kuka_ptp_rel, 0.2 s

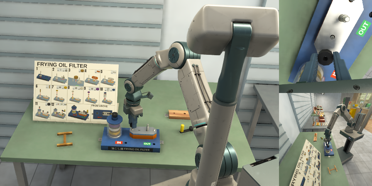R joints 7 46 19 96 -21 41 -72, 599 62 101, -1 0 -100, -100 -8 1, 27. Torso joints 600. Base. Camera -513 563 1060, 76 -36 -54, -41 -91 4

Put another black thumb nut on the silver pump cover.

PTP_REL {A1 -0.11, A2 0.57, A3 -0.20, A4 -0.06, A5 -0.19, A6 -0.50, A7 0.11}
GRIP(18.9)
